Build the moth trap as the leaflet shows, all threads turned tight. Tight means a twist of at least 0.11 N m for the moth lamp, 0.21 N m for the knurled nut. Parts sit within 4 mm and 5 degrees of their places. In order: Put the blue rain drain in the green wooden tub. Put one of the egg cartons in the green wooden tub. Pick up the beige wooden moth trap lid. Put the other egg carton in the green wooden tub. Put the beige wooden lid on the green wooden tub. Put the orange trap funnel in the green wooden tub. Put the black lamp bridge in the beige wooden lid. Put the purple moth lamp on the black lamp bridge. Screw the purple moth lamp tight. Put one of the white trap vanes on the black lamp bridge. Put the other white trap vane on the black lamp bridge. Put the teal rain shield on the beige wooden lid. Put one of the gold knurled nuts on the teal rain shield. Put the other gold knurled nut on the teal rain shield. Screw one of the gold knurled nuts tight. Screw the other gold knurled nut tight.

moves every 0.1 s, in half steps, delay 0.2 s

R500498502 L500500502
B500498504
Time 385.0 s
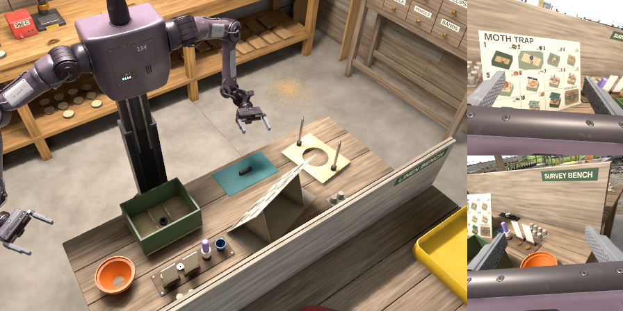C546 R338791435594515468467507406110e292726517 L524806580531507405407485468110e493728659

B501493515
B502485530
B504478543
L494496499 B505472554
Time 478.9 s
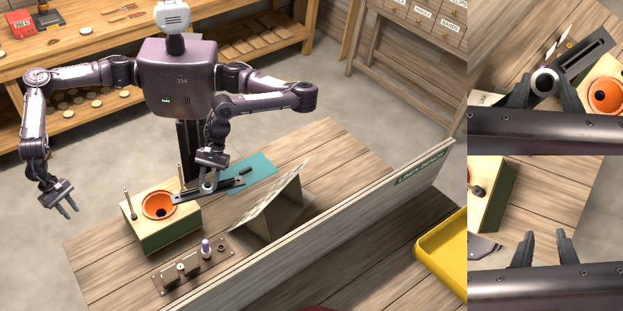C546 R351807469536591478448500415030e320722557 L473777478481585451407500537039e559718530

L411498565502510500500e414432453
L411498565502510500500e405440457
L411498565500510502500e398452462
L411498565500508502500e391446475
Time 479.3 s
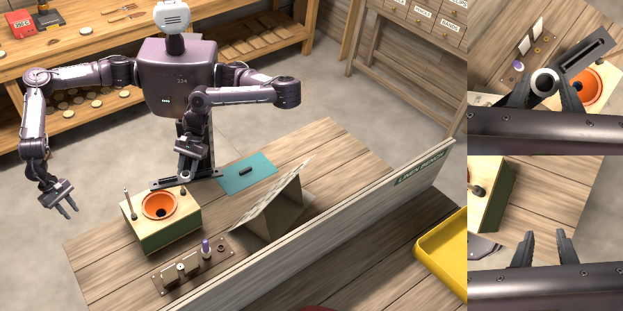C546 R350807469536591478448500415030e320722557 L453777491477585453410500544039e543704519

L413496564500508500500e387450484
L413498566500510500500e386468488
L413498566502510500500e390478495
L423498558501508502500e403468512
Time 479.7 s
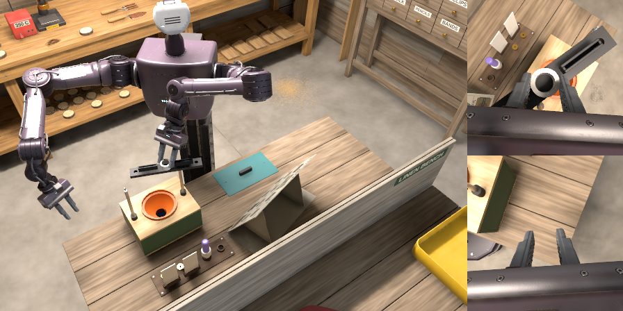C546 R350807469536591478448500415030e320722557 L433777505474585454413500550039e518692513

L437496549500508502500e421468521
L467498529e456484514
hold
L504496501
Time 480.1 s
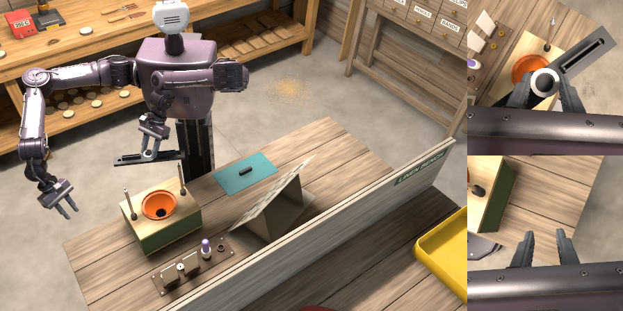C546 R350807469536591478448500415030e320722557 L417777516471585457416500555039e496685515

hold
hold
hold
R501498504 L503500505
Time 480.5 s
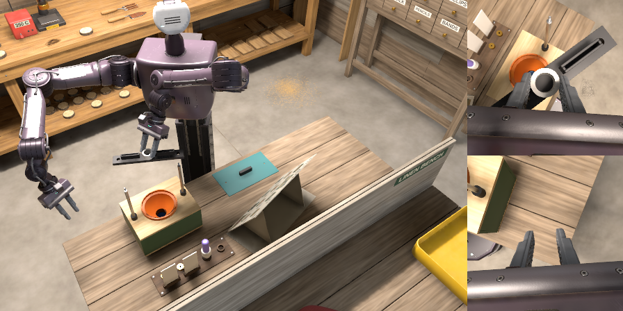C546 R351807469536591478448500415030e320722557 L417777516471585457416499555039e495685516

R503498505
hold
hold
hold
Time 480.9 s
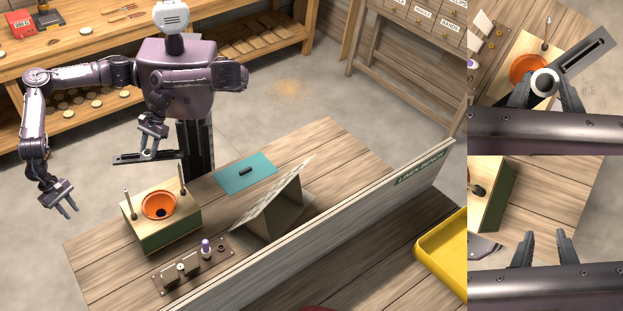C546 R350807469536591478448500415030e320722557 L416777517471585457416499555039e494685516

hold
Le500514490
Le502534476
Le501548467
Le499554467
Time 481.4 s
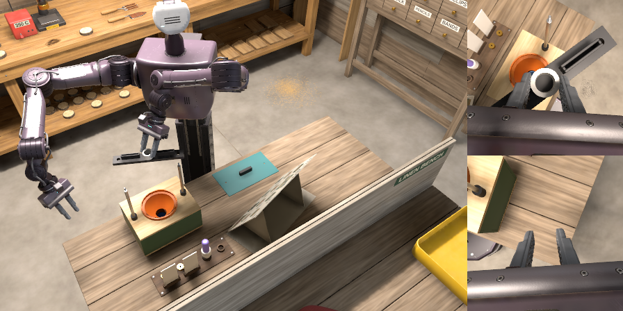C546 R350807469536591478448500415030e320722557 L417777517471585457416499555039e494686515

Le499556469
hold
L503498503e500518492
hold
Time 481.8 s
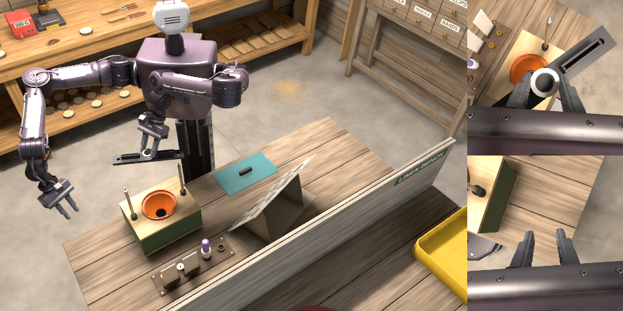C546 R351807469536591478448500415030e320722557 L417777517471585457416499555039e494697508

hold
hold
B500499501
B501495508
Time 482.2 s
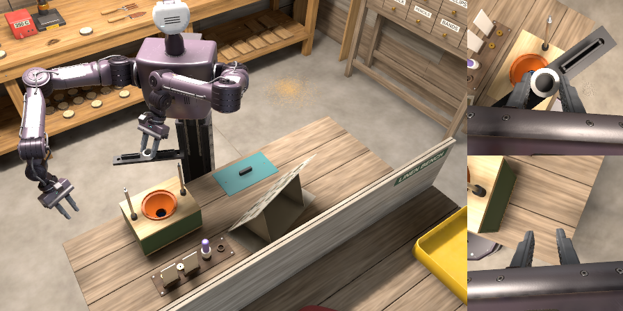C546 R350807469536591478448500415030e320722557 L417777517471585457416499555039e494699507

B502488522
L500498502 B504480538
B505473551
B506467560
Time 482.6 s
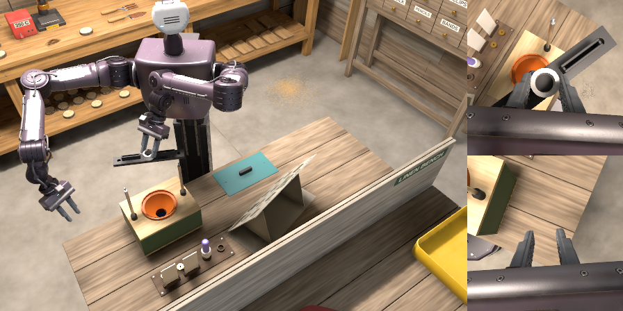C546 R353807465537591480452500412030e319722553 L417777515473585455414499551039e494699508

B507464567
B508463570
B508464568
B507467562
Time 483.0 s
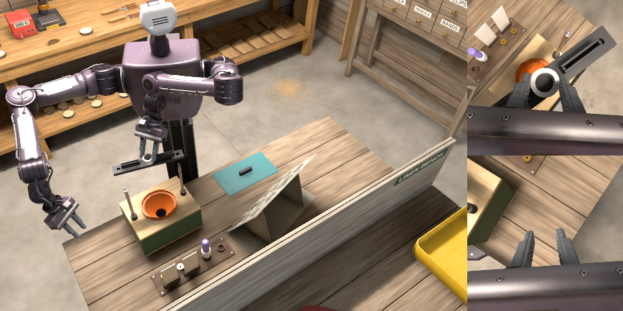C546 R365807448540591487469500405030e315722530 L418777509482585451406499534039e496699517

B506472553
B504478541
B502485527
B501494512
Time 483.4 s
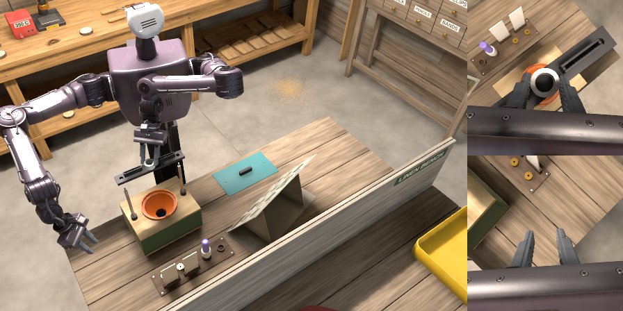C546 R380807432542591495488501401030e316722500 L421777503491585449401499515039e496699527

hold
hold
hold
hold
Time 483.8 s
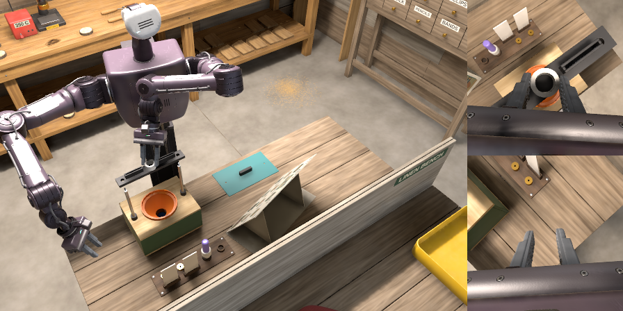C546 R383807431542591496490500401030e317722498 L422777503492585448401499513039e496699528

hold
hold
hold
hold
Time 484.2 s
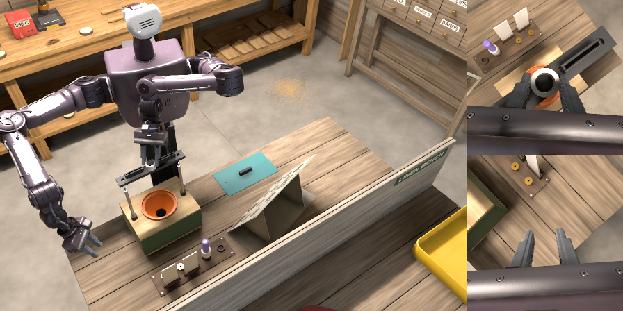C546 R382807431542591496490500400030e317722498 L421777503493585448401499513039e495699528

L499512506498500500500e485490501
L494526507497498497500e469478501
L495532505e469478503
L497528503498500500500e481482504
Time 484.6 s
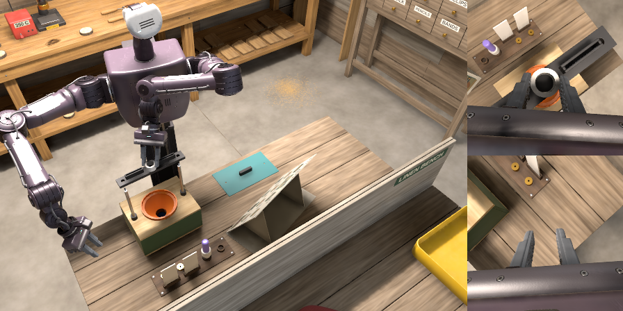C546 R383807431542591496490500400030e317722498 L421779503493585448401500513039e494698528

L501516504e493488503
hold
hold
hold
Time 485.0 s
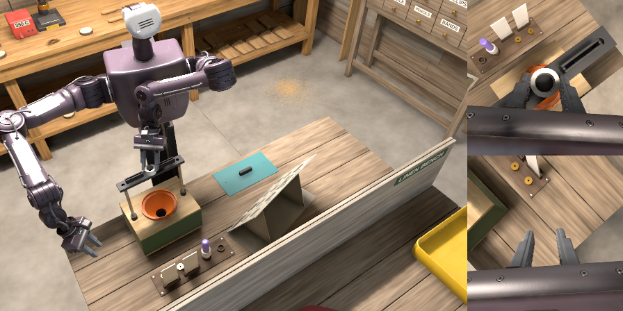C546 R382807431542591496490500401030e317722498 L420784503494584447401501512039e489693529

hold
hold
L501498502
L503498503
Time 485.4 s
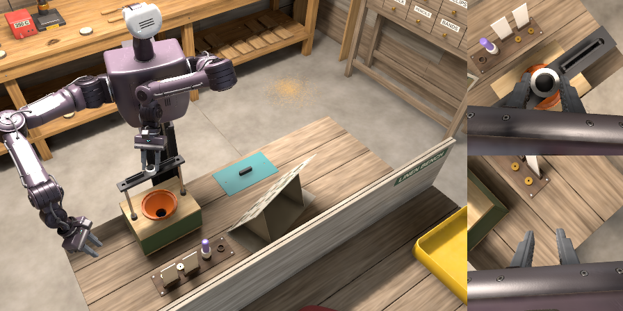C546 R383807431542591496490500400030e317722498 L420784503494584447401501512039e489693529

hold
hold
L501498504
hold
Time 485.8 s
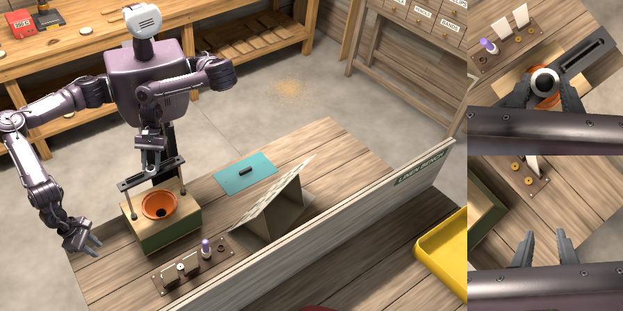C546 R383807431542591496490500400030e317722498 L421784503494584447401501512039e489693529

L501502504
L501512504e494498501
L501520504e489494502
L500520502e488494499
L500520502e490498498
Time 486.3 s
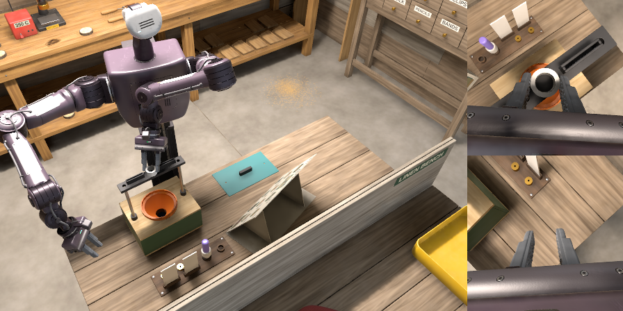C546 R382807431542591496490500400030e317722498 L421787503494584447401501513039e487693529

L501520504e493506494
L503516505e495506495
Le501504496
hold
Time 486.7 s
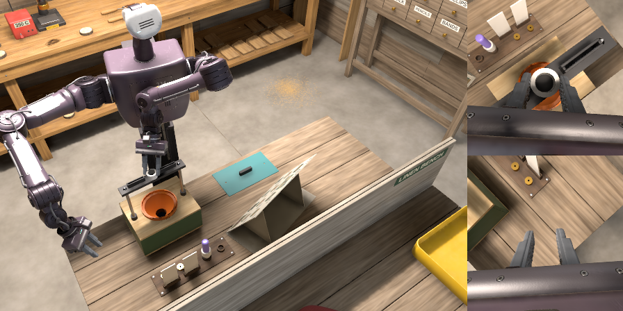C546 R382807431542591496490500401030e317722498 L420791503494584447401501513039e485693528

hold
L500524502
L500552502
L501564502
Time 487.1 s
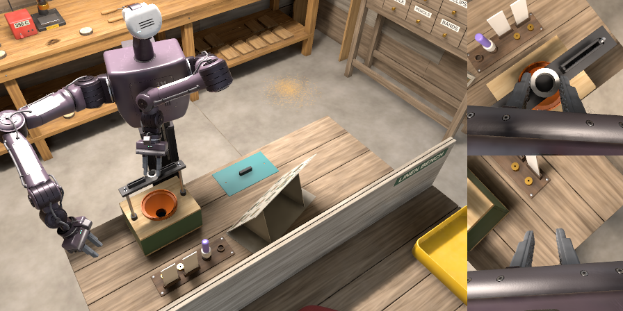C546 R383807431542591496490500400030e317722498 L421794503494584447401501512039e484694527

L503564503
L501566504
L501566504
L501566504
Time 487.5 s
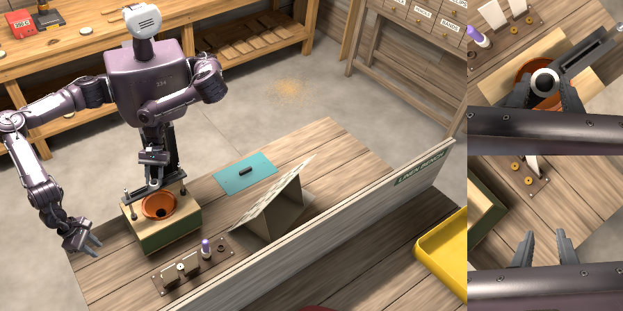C546 R382807431542591496490500401030e317722498 L421807503494584447401501513039e481701523

L501564504e502564482
L501560504e518580484
L503552503e521576489
L503540503e517554496
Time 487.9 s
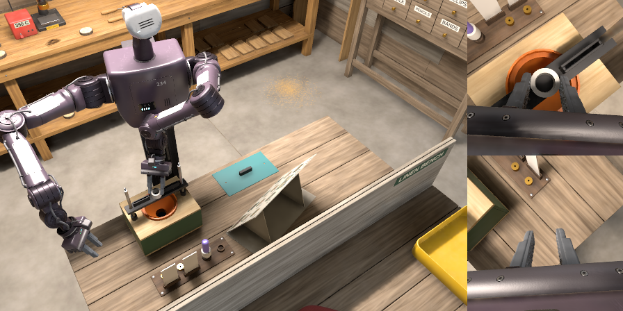C546 R382807431542591496490500400030e317722498 L420822503494584447401501513039e477713519

L501526504500500500510e514536501
L501512504500500500508
hold
hold
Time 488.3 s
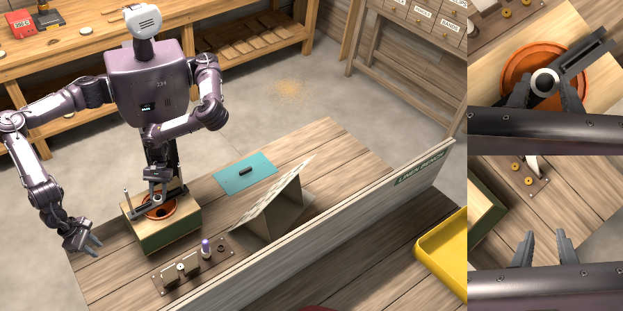C546 R383807431542591496490500400030e317722498 L421830503494584447401501513039e481726517

hold
hold
hold
hold
L499484504
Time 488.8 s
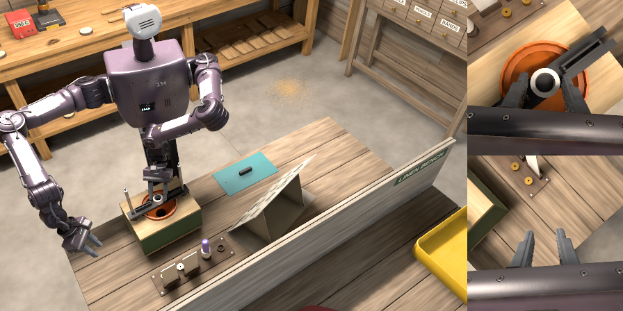C546 R382807431542591496490500400030e317722498 L421830503494584447401501513047e481726517

L499468504
L501454502
L501444502502498500511
L501424504508484508500
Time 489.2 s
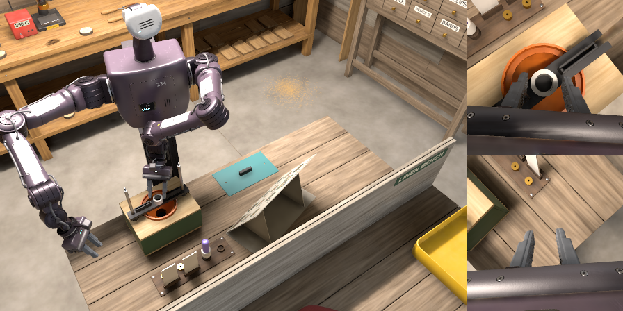C546 R382807431542591496490500400030e317722498 L421826504494585447401501513047e481724517

L503410503517470516500e533440518
L508418492522456521500e540436522
L512434476520448527500e548464522
L522462450516444530500e561500518
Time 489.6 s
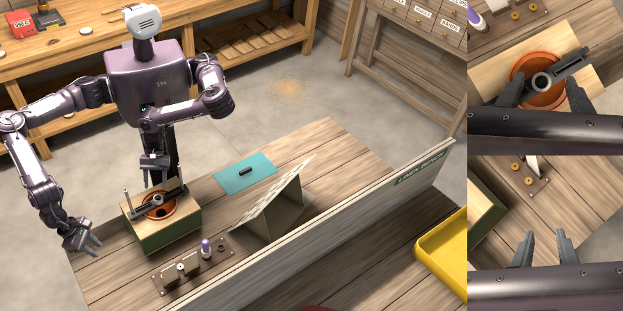C546 R382807431542591496490500400030e317722498 L421809503495588453400492497058e487715520

L533484428511442531500e558522516
L538496414507440530500e550528514
L539498413506440528500e540526511
L540498417504442528500
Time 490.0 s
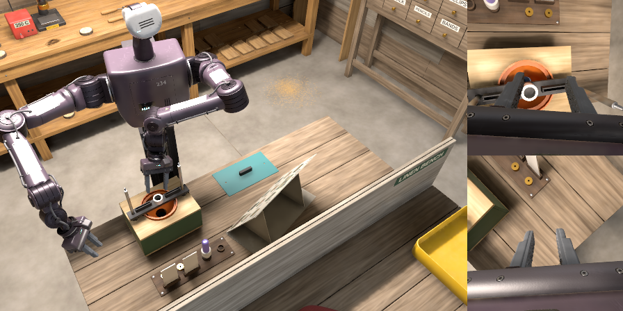C546 R383807431542591496490500400030e317722498 L426802490493592461415474454058e499712524

L545498420504440526500
L557498425505438524500
L563500433503438521500
L567506442504438519500
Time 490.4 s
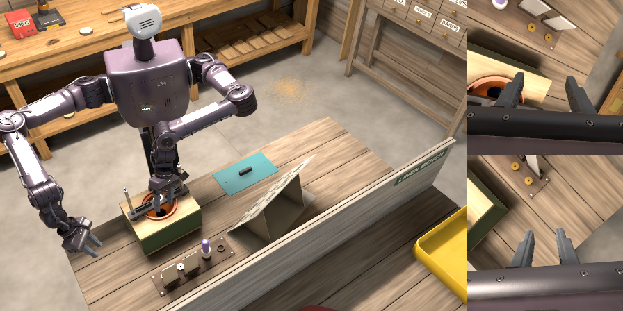C546 R382807431542591496490500400030e317722498 L435802471492592462452463421058e506718526

L567512452506436518500
L561528469511436515500e495524495
L557542485516438512500e491526494
L551558500518440510500e486538489
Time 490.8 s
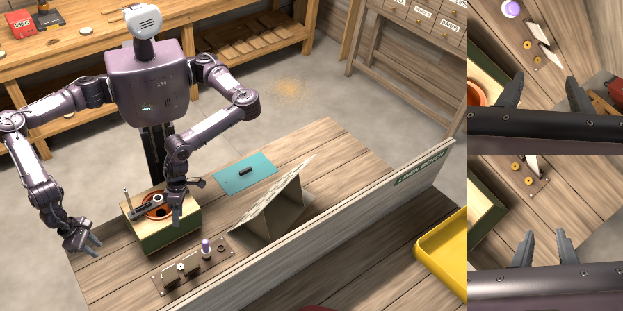C546 R383807431542591496490500400030e316722498 L451806458498593465506465407058e510724527

L545570510520440511500e486542491
L543574516522438511500e480550489
L543574518524438510500e479550493
L539572519522442509500
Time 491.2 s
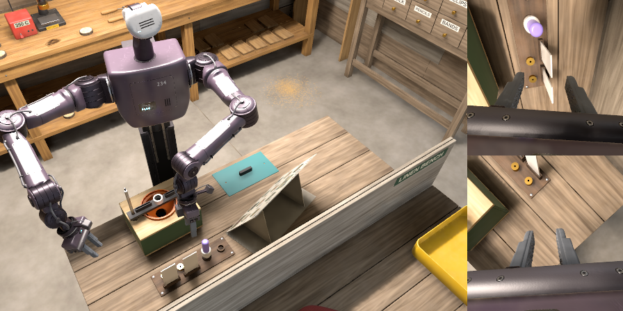C546 R382807431542591496490500401030e316722498 L460818458503597478546479414058e508730526

L537568517521446509500
L530552513517456508500
L520536511511468505500
L510518509506484501500
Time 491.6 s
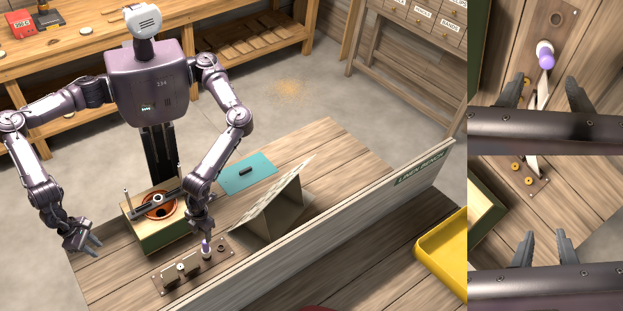C546 R383807431542591496490500400030e316722498 L469835461501600497581498442058e503743525

L503504505502496500500
hold
hold
hold
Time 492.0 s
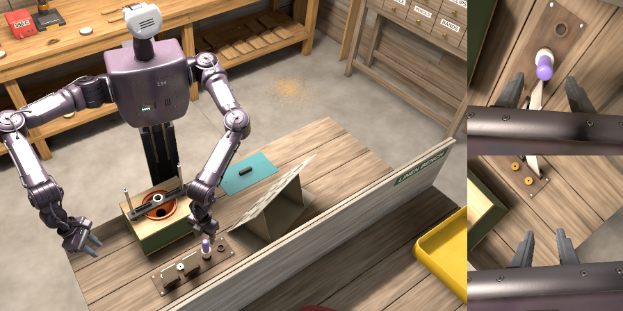C546 R382807431542591496490500400030e316722498 L471838462500600500585500448058e502745525

hold
L503498503
hold
L503498503
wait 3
L501526504
L499556506
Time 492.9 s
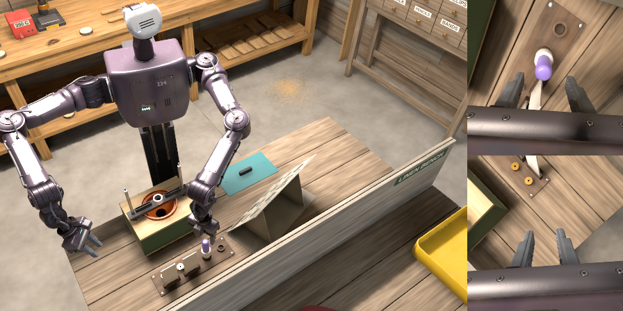C546 R382807431542591496490500400030e316722498 L471838462500600500585500448058e502744525

L499572506
L499574504
L501564504
L499546504
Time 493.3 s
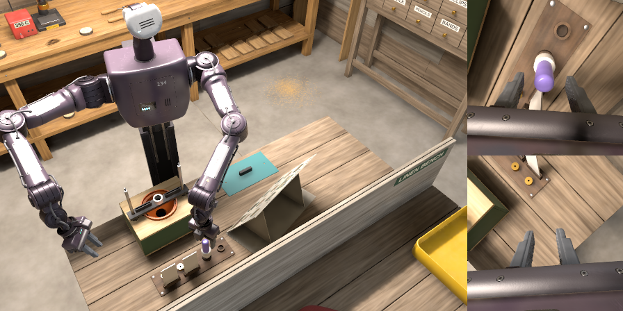C546 R382807431542591496490500400030e316722498 L471848462500600500585500448058e499750524

L501536504
L501532504
L501518504
hold
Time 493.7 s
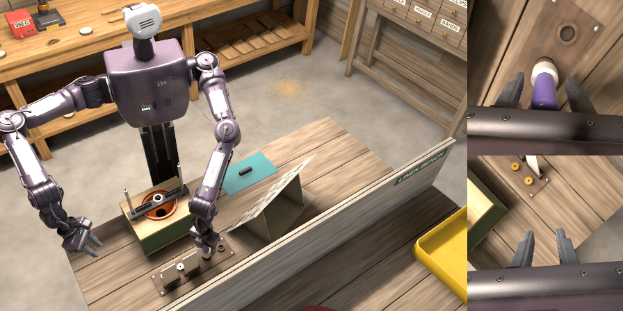C546 R382807431542591496490500400030e316722498 L471860462500600500585500448058e493756525

hold
L501498504500500500460
L501498504500500500460
L499498504500500500460
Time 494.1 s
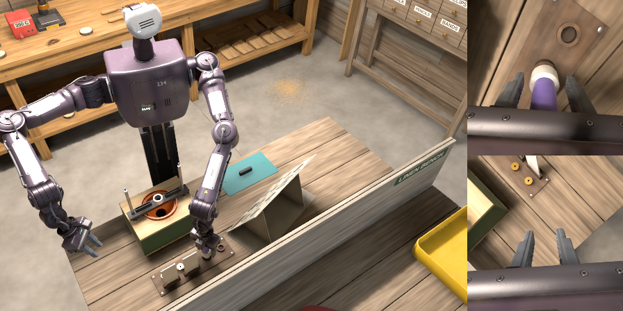C546 R382807431542591496490500400030e316722498 L471862462500600500585500448058e491758525

hold
L501498504500500500460
L501498504500500500460
hold
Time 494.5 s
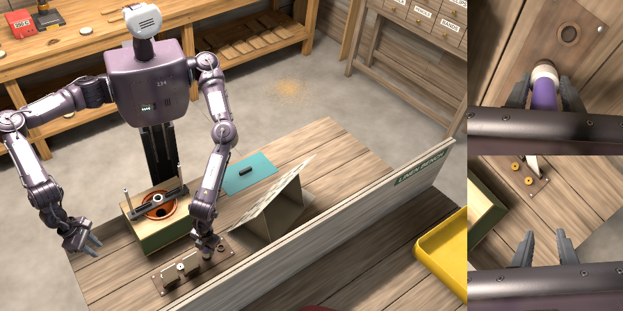C546 R382807431542591496490500400030e316722498 L471863462500600500585500448039e491758524

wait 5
L501498506
L500498508
hold
hold
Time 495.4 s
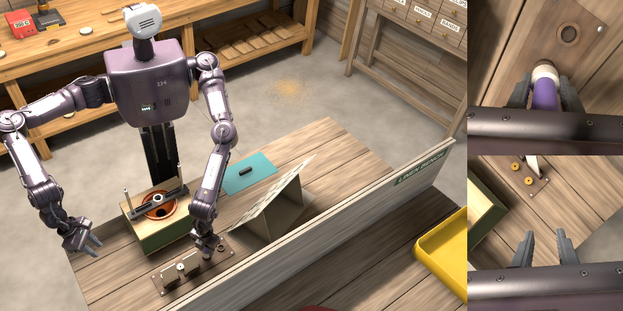C546 R382807431542591496490500400030e316722498 L471863462501600500585500448038e491758524

hold
L501484504
L501470504
L501464504
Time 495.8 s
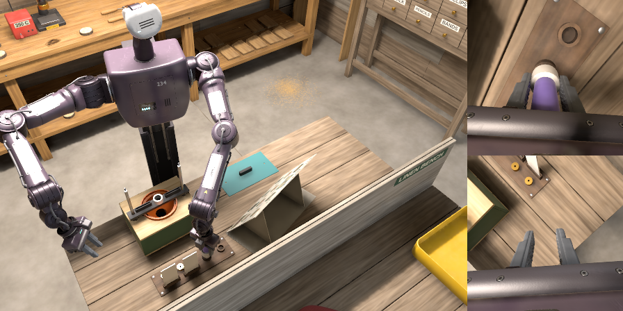C546 R382807431542591496490500400030e316722498 L470862463500600501585500448038e491758525

L499462504498500501500
L494444509493498503500e542466504
L487422513489496502500e557460511
L477408519483496504500e568464524
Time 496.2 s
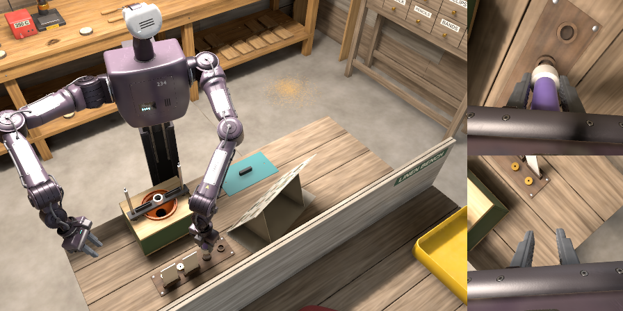C546 R382807431542591496490500400030e316722498 L470854463500600499585499448038e496754525

L468400523476494505500e569464530
L465396525474494506500
L463398526474494506500
L461400528474494504500
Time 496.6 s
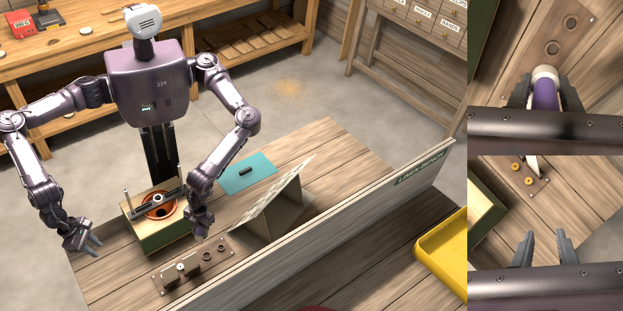C546 R383807431542591496490500400030e316722498 L464831467497598481588493453038e515744532

L456406531478494505500e520466511
L444422545488492506500e503450495
L433444558499492506500e481436477
Re505500495 L422470570511494505500e455428465
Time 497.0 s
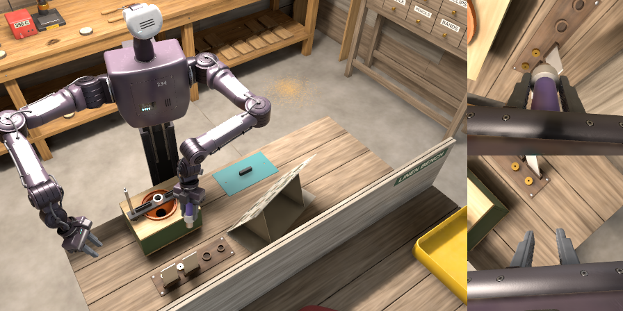C546 R382807431542591496490500400030e316722498 L455813472495594466590490458038e520739535

L418490577522494503500e440436459
L416496579529494501500e426446458
L418502579531494499500e415458460
L425506577530494495500e406462464
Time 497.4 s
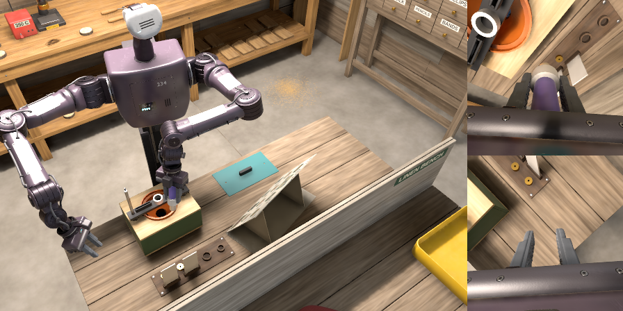C546 R382807431542591496490500400030e317722498 L438807488494597476592496462038e512724529

L432512570529494492500e402462471
L456530549520496492500e427490479
L478542524511498496500e460516487
L495530511e487520493
